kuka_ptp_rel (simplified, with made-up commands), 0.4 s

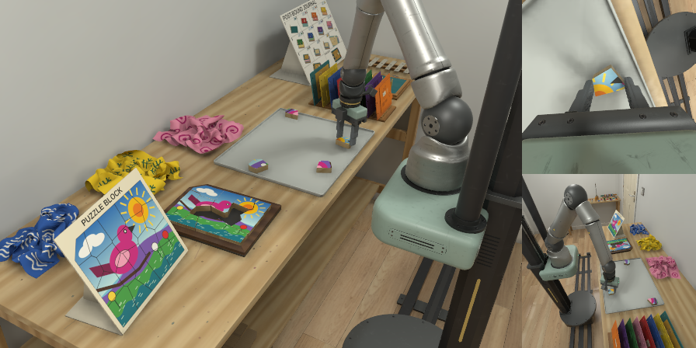R joints 27 36 -12 124 18 22 60, 370 -253 836, 0 0 -100, -91 40 0, 49. Torso joints 541. Base. Camera -132 1209 1651, 41 -74 -53, -87 -49 1

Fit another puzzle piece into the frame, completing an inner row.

PTP_REL {A1 -3.31, A2 -5.12, A3 0.18, A4 2.13, A5 -4.00, A6 2.50, A7 -3.08}
GRIP(45.4)
